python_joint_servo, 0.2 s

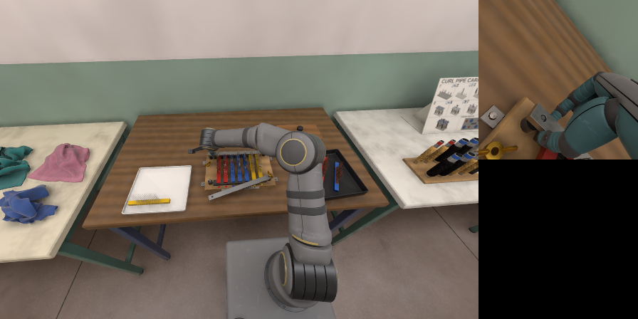R joints 8 45 53 92 -81 48 79, 551 237 54, 0 -1 -100, 100 1 0, 7, tips 13 24 104, 13 51 105, 5 37 53. Torso joints 508. Base. Head -4 50. Camera 17 154 636, 64 -5 -77, -7 -100 0
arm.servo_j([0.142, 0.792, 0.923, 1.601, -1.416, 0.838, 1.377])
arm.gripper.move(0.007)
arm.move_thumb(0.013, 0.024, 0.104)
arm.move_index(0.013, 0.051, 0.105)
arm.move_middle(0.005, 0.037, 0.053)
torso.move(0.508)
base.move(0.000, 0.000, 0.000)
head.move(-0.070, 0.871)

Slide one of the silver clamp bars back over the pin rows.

arm.servo_j([0.136, 0.801, 0.910, 1.605, -1.431, 0.829, 1.393])
arm.gripper.move(0.000)
arm.move_thumb(0.014, 0.043, 0.098)
arm.move_index(0.016, 0.034, 0.098)
arm.move_middle(0.005, 0.037, 0.054)
head.move(-0.071, 0.871)
